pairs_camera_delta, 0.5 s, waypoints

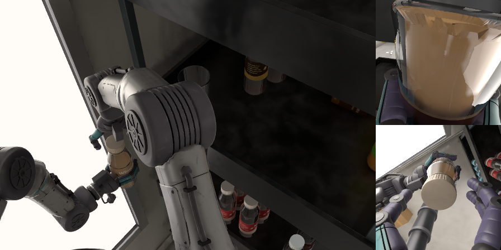R -148 31 763, -11 53 84, 90 -31 31, 57, tips 0 -33 96, 8 34 97, -8 35 97. L -125 82 860, 71 -58 40, -71 -52 48, 12, tips 0 15 93, 8 -7 93, -8 -9 92. Camera 1771, -7 -62 -78

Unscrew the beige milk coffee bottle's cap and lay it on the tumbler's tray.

R: position x=+0 y=+3 z=+3 rotation rx=-5.2 ry=+20.7 rz=+19.5 grip=-9 thumb thumb_x=+0 thumb_y=+5 thumb_z=+0 index index_x=+0 index_y=-8 index_z=+0 middle middle_x=+0 middle_y=-8 middle_z=+0 | L: position x=+0 y=+0 z=-1 rotation rx=-0.1 ry=-0.1 rz=+0.1 grip=-12 thumb thumb_x=+0 thumb_y=-29 thumb_z=-20 index index_x=+0 index_y=+16 index_z=-7 middle middle_x=+0 middle_y=+15 middle_z=-6
